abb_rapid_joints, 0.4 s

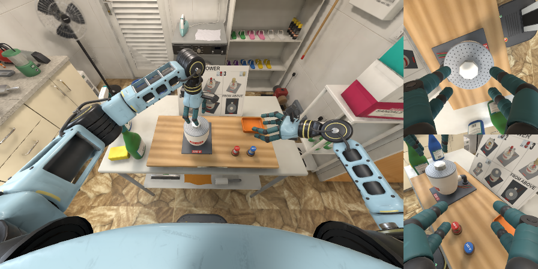R joints -11 50 8 118 -92 58 -134, 471 -235 256, 50 67 -54, 80 -59 0, 66, tips 19 -41 131, 19 41 131, -19 41 131, -19 -41 131. L joints 70 13 -65 78 -113 102 -143, 516 30 262, -1 -3 -100, -94 35 -1, 56, tips 19 35 131, 19 -37 131, -19 -37 131, -19 37 131. Torso joints 845. Base. Head 1 56. Camera 125 -1 703, 56 1 -83, 2 -100 0
T_ROB_R: MoveAbsJ [-11.3,49.6,8.1,118.3,-91.7,57.6,-133.8], vmax, fine, tool0;
T_ROB_R: g_MoveTo 65.8;
T_ROB_R: Set_thumb [18.6,-41.2,130.8];
T_ROB_R: Set_index [18.6,40.8,131.3];
T_ROB_R: Set_middle [-18.6,40.8,131.3];
T_ROB_R: Set_ring [-18.6,-40.6,131.2];
T_ROB_L: MoveAbsJ [70.0,13.4,-65.3,77.5,-112.8,102.4,-143.3], vmax, fine, tool0;
T_ROB_L: g_MoveTo 55.9;
T_ROB_L: Set_thumb [18.6,35.2,131.3];
T_ROB_L: Set_index [18.6,-36.9,131.3];
T_ROB_L: Set_middle [-18.6,-36.9,131.3];
T_ROB_L: Set_ring [-18.6,36.5,131.3];
Set_torso [845.1];
Set_base [0.0,0.0,0.0];
Set_head [0.9,56.0];

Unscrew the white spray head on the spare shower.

T_ROB_R: MoveAbsJ [-11.3,49.6,8.1,118.2,-91.7,57.6,-134.0], vmax, fine, tool0;
T_ROB_R: g_MoveTo 66.6;
T_ROB_R: Set_thumb [18.6,-41.4,130.8];
T_ROB_R: Set_index [18.6,41.5,131.3];
T_ROB_R: Set_middle [-18.6,41.5,131.3];
T_ROB_R: Set_ring [-18.6,-40.8,131.2];
T_ROB_L: MoveAbsJ [72.0,13.5,-67.9,76.3,-111.8,102.2,-144.0], vmax, fine, tool0;
T_ROB_L: g_MoveTo 51.7;
T_ROB_L: Set_thumb [18.6,33.6,131.3];
T_ROB_L: Set_index [18.6,-34.4,131.3];
T_ROB_L: Set_middle [-18.6,-34.4,131.3];
T_ROB_L: Set_ring [-18.6,33.9,131.3];
Set_base [-0.1,0.2,0.0];
